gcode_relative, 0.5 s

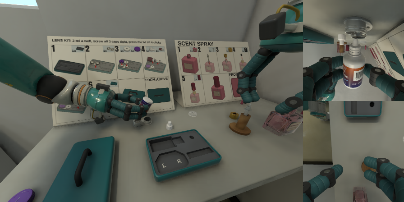R 313 -289 131, -1 0 -100, 100 6 -1, 32, tips 0 -25 145, 12 24 147, -12 24 147. L 464 -63 66, -13 -95 -27, 99 -14 0, 26, tips 0 22 145, 12 -21 146, -12 -21 147. Base. Head -14 26. Camera 194 -23 216, 87 -22 -44, -25 -97 0

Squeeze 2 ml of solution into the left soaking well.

T1 G91 G1 X0.0 Y0.0 Z0.0 A0.0 B0.0 C0.0 S32.2
T2 G91 G1 X0.0 Y0.0 Z0.0 A0.0 B0.0 C0.0 S11.2
